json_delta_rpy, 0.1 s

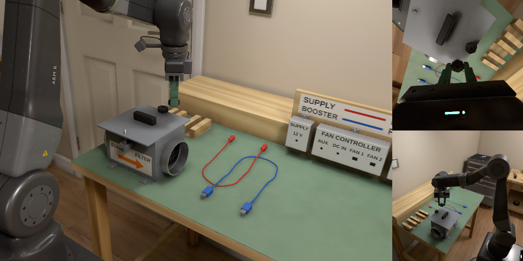R 547 14 188, 1 0 -100, 80 60 1, 30. Base. Camera -202 -552 588, 74 48 -47, 56 -82 4

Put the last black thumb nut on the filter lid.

{"arm": {"position": {"x": -22.4, "y": 7.3, "z": 0.2}, "rotation": {"roll": 0.0, "pitch": -0.2, "yaw": 9.5}, "grip": 0.00}}
